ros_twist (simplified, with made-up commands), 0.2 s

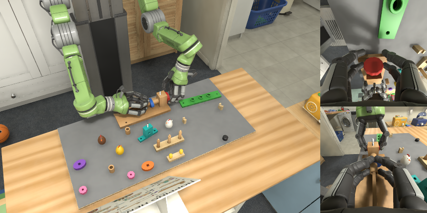R 450 17 71, 0 94 -35, 100 -1 0, 0, tips 18 -4 146, 18 9 146, -18 17 146, -18 -16 146. L 451 143 52, 5 -32 -95, 100 -3 7, 36, tips 18 26 147, 18 -26 146, -18 -30 147, -18 30 147. Base. Camera 1131 -249 869, -59 30 -75, 43 90 2

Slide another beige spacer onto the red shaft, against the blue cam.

right_twist: {linear: {x: 0.000, y: 0.000, z: 0.000}, angular: {x: 0.00, y: 0.00, z: 0.00}}
right_gripper: {position: 0.000}
right_thumb: {thumb_x: 0.000, thumb_y: -0.014, thumb_z: 0.000}
right_index: {index_x: 0.000, index_y: 0.006, index_z: 0.004}
right_middle: {middle_x: 0.000, middle_y: 0.006, middle_z: 0.002}
right_ring: {ring_x: 0.000, ring_y: -0.007, ring_z: 0.001}
left_twist: {linear: {x: 0.000, y: 0.000, z: 0.000}, angular: {x: 0.00, y: 0.00, z: 0.00}}
left_gripper: {position: 0.036}
left_thumb: {thumb_x: 0.000, thumb_y: 0.000, thumb_z: 0.000}
left_index: {index_x: 0.000, index_y: 0.000, index_z: 0.000}
left_middle: {middle_x: 0.000, middle_y: 0.000, middle_z: 0.000}
left_ring: {ring_x: 0.000, ring_y: 0.000, ring_z: 0.000}
cmd_vel: {linear: {x: 0.000, y: 0.000}, angular: {z: 0.00}}
